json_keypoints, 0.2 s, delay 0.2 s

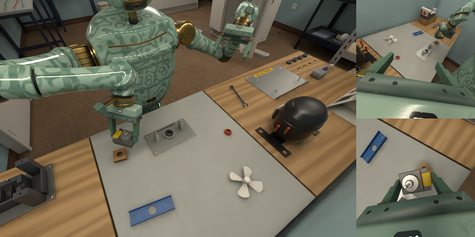R 438 -218 110, 28 -32 -91, -75 -66 0, 76. L 388 283 254, 47 -78 -43, -86 -51 -1, 110. Base. Camera 805 -225 577, -55 34 -76, 53 85 0
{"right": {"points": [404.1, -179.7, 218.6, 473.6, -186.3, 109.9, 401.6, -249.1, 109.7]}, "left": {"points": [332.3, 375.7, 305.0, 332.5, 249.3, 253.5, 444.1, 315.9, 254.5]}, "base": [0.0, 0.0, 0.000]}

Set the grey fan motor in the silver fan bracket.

{"right": {"points": [399.0, -169.0, 227.1, 464.5, -158.5, 118.4, 420.4, -231.5, 118.2]}, "left": {"points": [332.1, 375.8, 304.8, 332.3, 249.4, 253.3, 444.0, 316.0, 254.3]}}
